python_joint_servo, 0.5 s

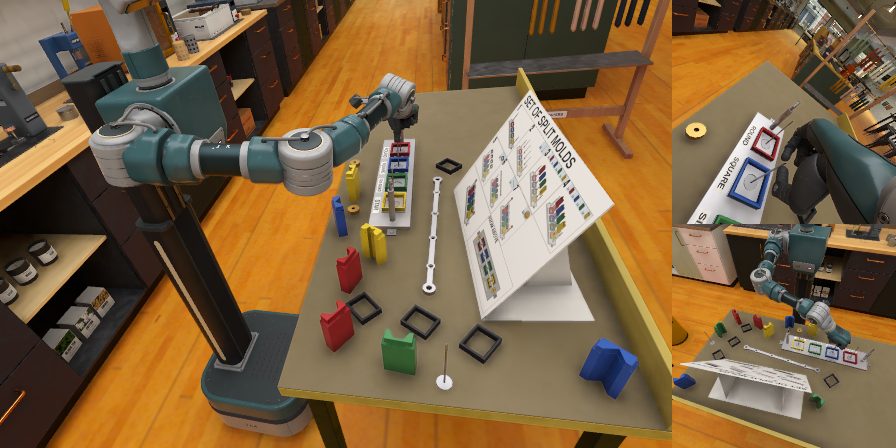R joints 82 -5 -85 65 99 -50 -27, 511 308 962, 1 14 -99, -1 99 14, 2, tips 17 33 106, 19 56 108, 6 44 69, -10 40 62, -22 39 56. Torso joints 684. Base. Camera 640 -692 1481, -27 73 -62, 96 23 -14
arm.servo_j([1.424, -0.087, -1.487, 1.141, 1.721, -0.868, -0.479])
arm.gripper.move(0.002)
arm.move_thumb(0.017, 0.033, 0.106)
arm.move_index(0.019, 0.056, 0.108)
arm.move_middle(0.006, 0.044, 0.069)
arm.move_ring(-0.010, 0.040, 0.062)
arm.move_little(-0.022, 0.039, 0.056)
torso.move(0.684)
base.move(0.000, 0.000, 0.000)

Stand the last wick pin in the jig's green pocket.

arm.servo_j([1.474, -0.087, -1.474, 1.149, 1.748, -0.895, -0.456])
arm.gripper.move(0.006)
arm.move_thumb(0.017, 0.032, 0.106)
arm.move_index(0.018, 0.063, 0.108)
arm.move_middle(0.006, 0.044, 0.073)
arm.move_ring(-0.010, 0.040, 0.065)
arm.move_little(-0.021, 0.039, 0.059)
torso.move(0.686)
